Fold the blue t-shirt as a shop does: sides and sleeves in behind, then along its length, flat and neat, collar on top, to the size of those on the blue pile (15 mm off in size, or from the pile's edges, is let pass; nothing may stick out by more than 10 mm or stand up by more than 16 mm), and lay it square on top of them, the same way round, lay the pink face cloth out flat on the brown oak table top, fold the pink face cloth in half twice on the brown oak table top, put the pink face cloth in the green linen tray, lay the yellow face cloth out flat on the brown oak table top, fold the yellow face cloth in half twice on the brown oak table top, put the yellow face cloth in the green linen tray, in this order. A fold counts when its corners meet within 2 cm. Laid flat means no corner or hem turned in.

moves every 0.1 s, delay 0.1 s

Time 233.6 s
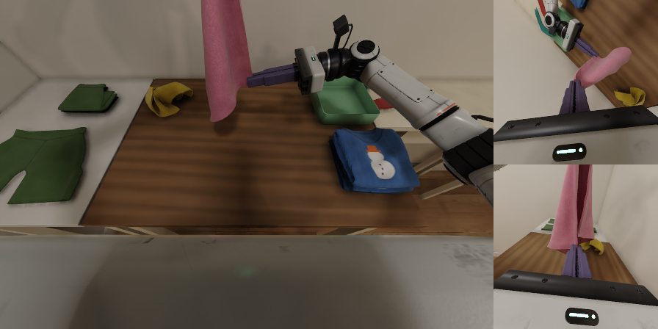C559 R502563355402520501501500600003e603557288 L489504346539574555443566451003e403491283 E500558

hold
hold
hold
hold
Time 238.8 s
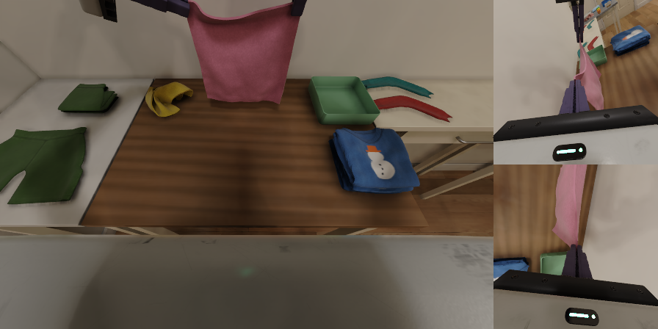C559 R528531369500588547501453588003e584496293 L469531370585540534515545412003e385529282 E500558

hold
hold
hold
hold
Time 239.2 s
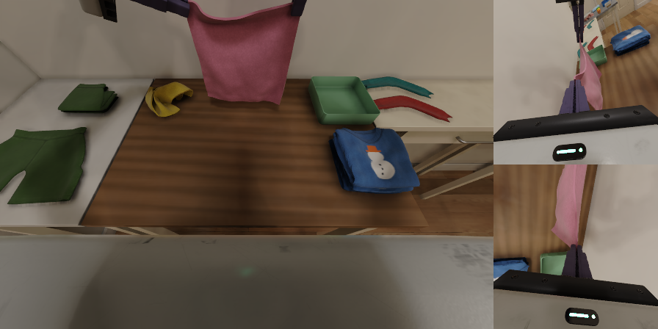C559 R528531369500588547501453588003e584496293 L469531370585540534515545412003e385529282 E500558

hold
hold
hold
hold
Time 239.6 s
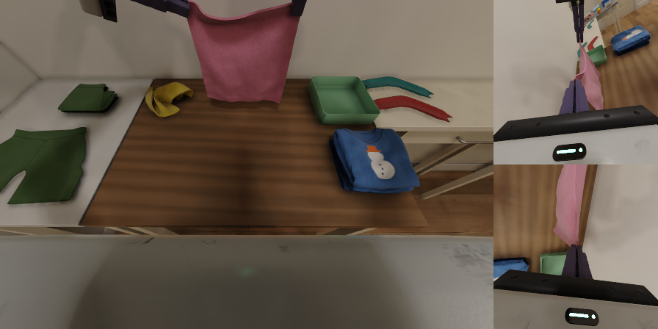C559 R528531369500588547501453588003e584496293 L469531370585540534515545412003e385529282 E500558

hold
hold
hold
hold
R500500510 L499500510
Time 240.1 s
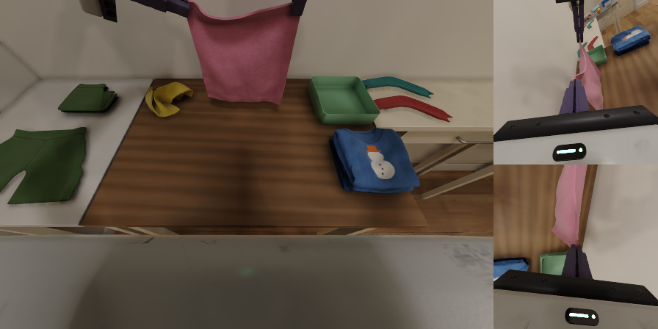C559 R528531369500588547501453588003e584496293 L469531370585540534515545412003e385529282 E500558

R500501520 L497501520
R499503521 L497502522
R500503515 L497503517
R501504507 L498504508
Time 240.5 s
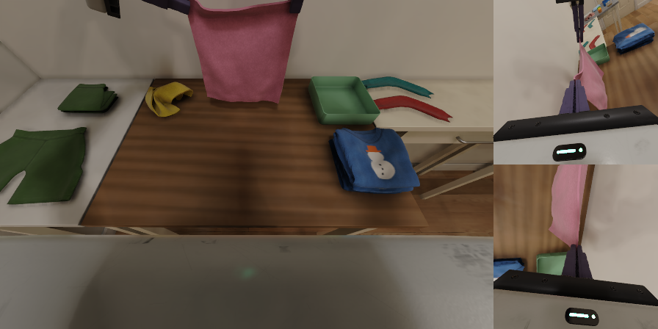C559 R528532376500589547501453589003e580497295 L468531377585540533514544411003e389529286 E500558

R500507501 L499508500
R500512494e509501498 L500513493503502501500
R500516488 L499516489505504502500
R500515485 L500515486505505502500e491506492
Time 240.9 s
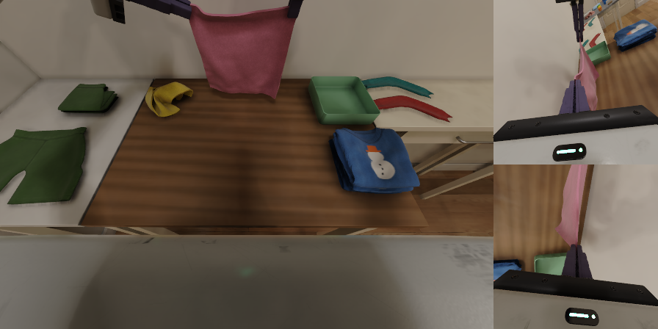C559 R528536377500588547501453588003e580498296 L468535377585540534513546412003e389531286 E500558

R500514485499500500500 L500514485505506503500
R500513484 L500514483505507503500
R500514483 L499513483506506503500
R500514482499500500500 L500513482506506503500
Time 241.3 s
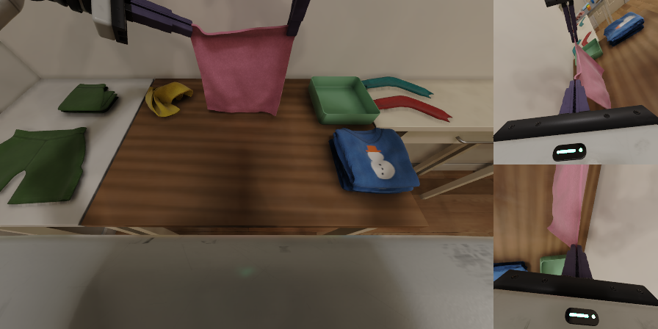C559 R528543369500588547501453588003e588500294 L468542370587541529502555416003e384535281 E500558

R500514482 L500513482506507503500
R500514483 L500515483506507503500
R500516484499500500500 L500516484506507503500
R500517485 L500517485506507503500
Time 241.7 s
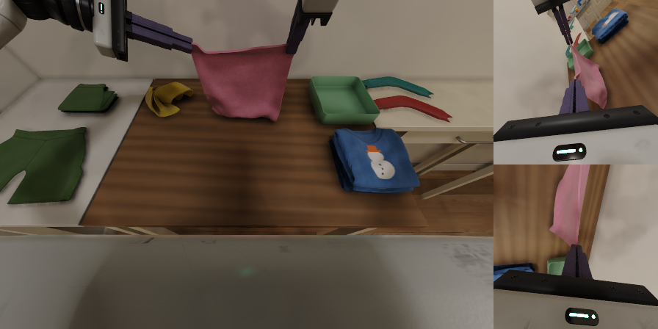C559 R528548362500588547501453588003e592502293 L468547363587542525493561421003e382538278 E500558

R500518485e507503498 L500518486506507503500
R500519485e508503497 L500518485506507503500
R500518485 L499519485507507503500
R500519486499500500500 L499519485507507503500
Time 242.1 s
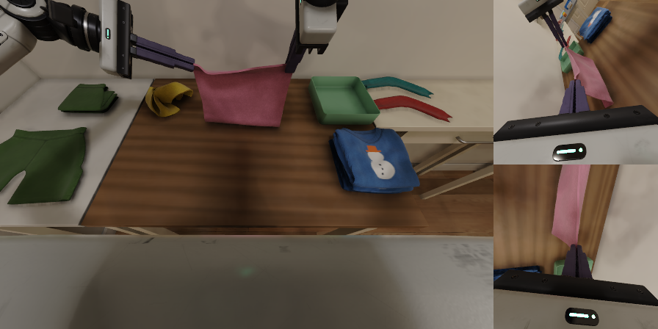C559 R528556355500589546501454589003e595504292 L468555356588544520483568429003e380541275 E500558

R500519486 L500519486506507503500
R500519485 L500519485506507503500e495502492
R500519484499500500500 L500519484507508503500
R500518484 L500518484507507504500
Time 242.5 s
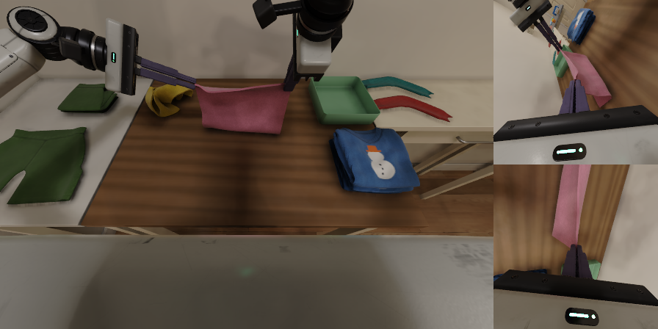C559 R528565349500589546501454589003e598507292 L468564350588546516473574438003e378543271 E500558

R500517484 L500518484506507504500
R500517483499499500500 L500518484506507503500
R500518483 L500517483506507503500
R500517484 L499517483507507503500
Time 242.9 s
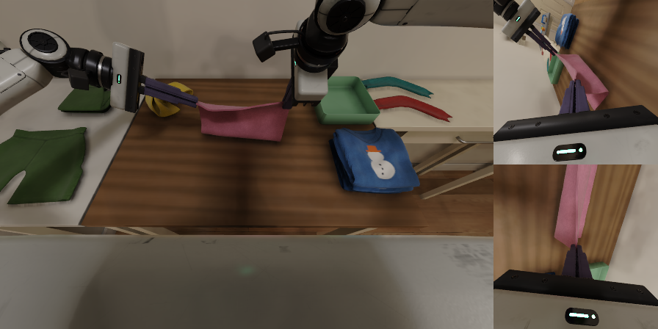C559 R528574341500590544501456590003e601511292 L468573342587549511462578451003e375546267 E500558

R500517483e501502500 L499517483507507503500
R500517483 L500517483506507503500
R500516483499500500500 L500516483506507504500
R500516483 L500516483506507504500
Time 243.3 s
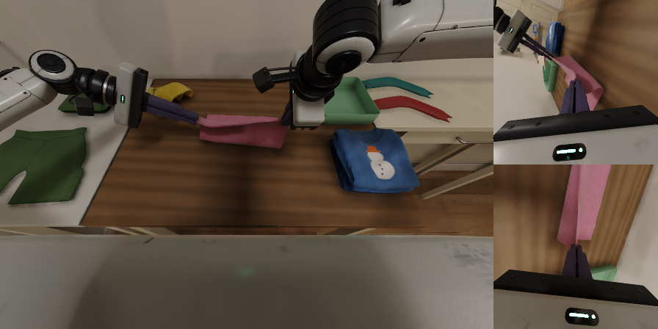C559 R528581333500590544501456590003e602513292 L468581334585552507454581464003e373547263 E500558

R500514483 L500515483506507503500
R500514483 L499515483506507503500
R500514483 L500514483506507503500
R500514483499500500500 L500513482506506503500
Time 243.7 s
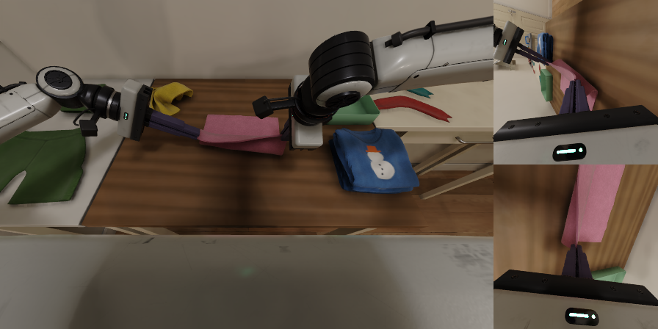C559 R528587326500590544501456590003e602515292 L468587328583555504447581475003e372548261 E500558

R500513483 L499513483506506503500
R500512482 L500512483506506502500
R500512483 L500511483505506502500
R500511483499500499500 L500511483505506503500
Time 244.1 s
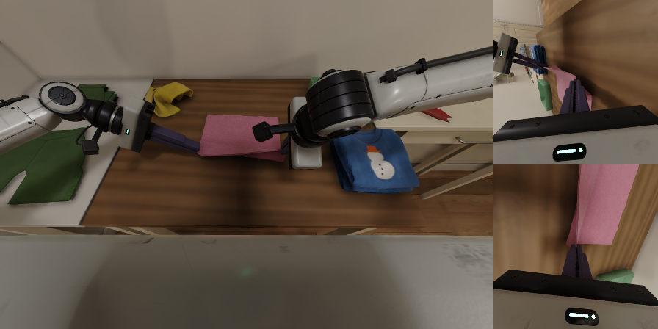C559 R528593319500590543501457590003e602518293 L468592320581558502443581488003e371548257 E500558

R499510483e493501504 L500510483505506503500
R499509483 L499509483504505502500
R500507484 L499508483503503501500
R500507484 L500507484502502501500
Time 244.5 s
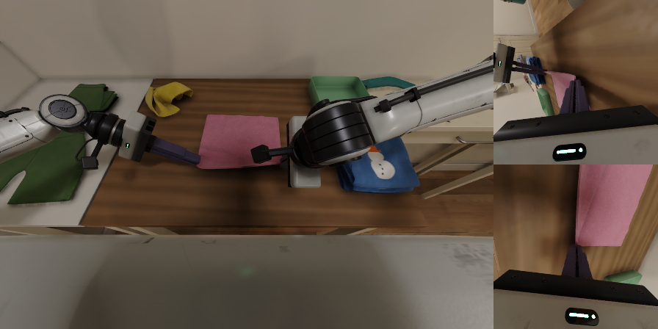C559 R528597311500591542501458591003e600519295 L467597312579561499439579498003e369547253 E500558

R500507484 L500506484
R500506485 L500506485500500500500
R500504486 L500505486
R501502491 L500503491
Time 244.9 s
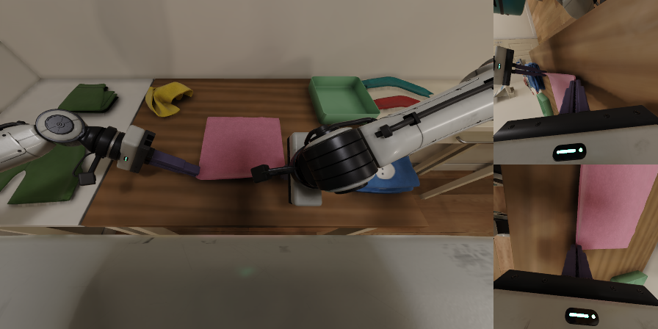C559 R528600304500591542501458591003e597521296 L468599305579562499438579501003e367545248 E500558

R500501497
hold
hold
hold
